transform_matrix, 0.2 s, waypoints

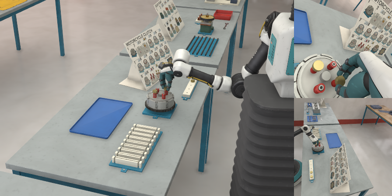R 490 -337 126, 0 1 -100, 54 -84 0, 17, tips 14 29 124, 24 60 125, 6 61 125, -9 41 57, -21 40 52. Base. Camera 481 1543 1054, 5 -88 -47, -100 -6 1
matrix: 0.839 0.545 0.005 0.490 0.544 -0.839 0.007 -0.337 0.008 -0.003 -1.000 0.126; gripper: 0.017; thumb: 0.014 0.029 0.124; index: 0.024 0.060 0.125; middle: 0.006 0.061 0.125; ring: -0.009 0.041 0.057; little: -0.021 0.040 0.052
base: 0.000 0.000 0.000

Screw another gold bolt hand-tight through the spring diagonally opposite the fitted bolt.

matrix: 1.000 0.022 -0.003 0.489 0.022 -1.000 0.002 -0.337 -0.003 -0.002 -1.000 0.126; gripper: 0.002; thumb: 0.018 0.049 0.118; index: 0.022 0.049 0.121; middle: 0.006 0.050 0.121; ring: -0.010 0.041 0.057; little: -0.021 0.041 0.051
